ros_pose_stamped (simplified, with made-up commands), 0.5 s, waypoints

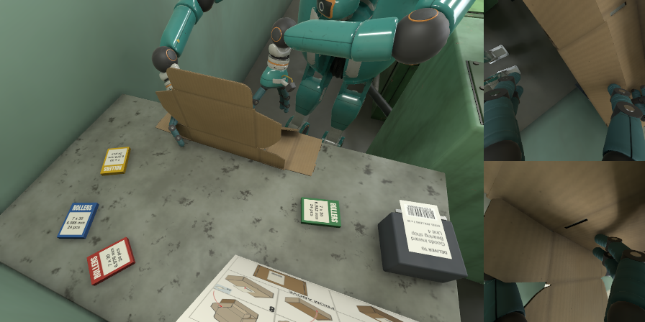R 615 -207 828, 31 61 -73, -91 40 -5, 91, tips 0 -55 146, 12 53 146, -12 53 147. L 409 -81 832, 27 -2 -96, 88 -41 25, 126, tips 0 77 144, 12 -74 146, -12 -74 147. Base. Camera 920 217 1378, -45 -37 -81, -58 81 -5
right_pose: {position: {x: 0.6145, y: -0.2074, z: 0.8281}, orientation: {x: -0.514, y: 0.774, z: 0.183, w: 0.320}}
right_gripper: {position: 0.0908}
right_thumb: {thumb_x: 0.0000, thumb_y: -0.0546, thumb_z: 0.1455}
right_index: {index_x: 0.0115, index_y: 0.0535, index_z: 0.1463}
right_middle: {middle_x: -0.0115, middle_y: 0.0532, middle_z: 0.1468}
left_pose: {position: {x: 0.4089, y: -0.0805, z: 0.8321}, orientation: {x: 0.832, y: 0.539, z: 0.108, w: 0.082}}
left_gripper: {position: 0.1261}
left_thumb: {thumb_x: 0.0000, thumb_y: 0.0773, thumb_z: 0.1441}
left_index: {index_x: 0.0115, index_y: -0.0741, index_z: 0.1464}
left_middle: {middle_x: -0.0115, middle_y: -0.0738, middle_z: 0.1466}
base: {forward: 0.0000, left: 0.0000, turn_left: 0.000}

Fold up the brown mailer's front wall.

right_pose: {position: {x: 0.6098, y: -0.2064, z: 0.8052}, orientation: {x: -0.523, y: 0.772, z: 0.168, w: 0.320}}
right_gripper: {position: 0.0958}
right_thumb: {thumb_x: 0.0000, thumb_y: -0.0539, thumb_z: 0.1458}
right_index: {index_x: 0.0115, index_y: 0.0649, index_z: 0.1461}
right_middle: {middle_x: -0.0115, middle_y: 0.0535, middle_z: 0.1468}
left_pose: {position: {x: 0.3885, y: -0.0761, z: 0.8388}, orientation: {x: 0.858, y: 0.480, z: 0.155, w: 0.103}}
left_gripper: {position: 0.1257}
left_thumb: {thumb_x: 0.0000, thumb_y: 0.0723, thumb_z: 0.1461}
left_index: {index_x: 0.0115, index_y: -0.0738, index_z: 0.1466}
left_middle: {middle_x: -0.0115, middle_y: -0.0732, middle_z: 0.1470}
base: {forward: 0.0001, left: 0.0000, turn_left: 0.000}
